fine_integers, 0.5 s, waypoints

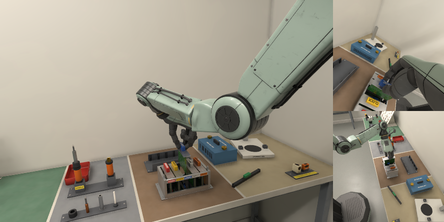R 642 46 995, 9 -4 -99, -17 -98 2, 8, tips 19 40 149, 31 67 151, 7 68 150, -13 52 67. Base. Camera -46 387 1340, 90 -36 -26, -39 -92 -5
64152,4609,99543,30934,-2696,1467,799,1941,4025,14904,3121,6671,15070,732,6797,14991,-1341,5214,6706,0,0,0

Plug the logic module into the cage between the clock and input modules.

64081,4654,98575,30914,-2748,1101,0,2449,6780,13897,2704,5028,14479,713,5664,14454,-1340,5222,6709,15,0,-2
